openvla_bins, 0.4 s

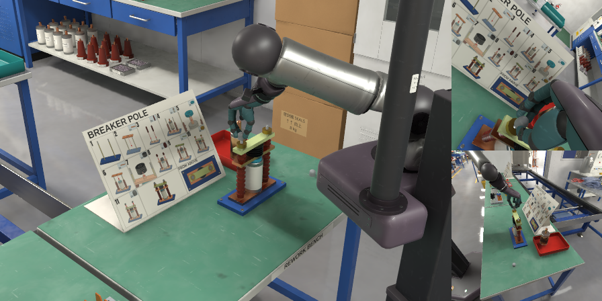R 43 -49 1587, -1 88 48, -76 -32 57, 10, tips 14 32 124, 25 56 126, 6 57 125, -10 43 56, -22 42 51. Camera 1756, 1 -88 -48

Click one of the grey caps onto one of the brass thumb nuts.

128 136 131 128 128 128 0 129 134 126 127 127 126 128 126 127 128 128 128 128 128 128
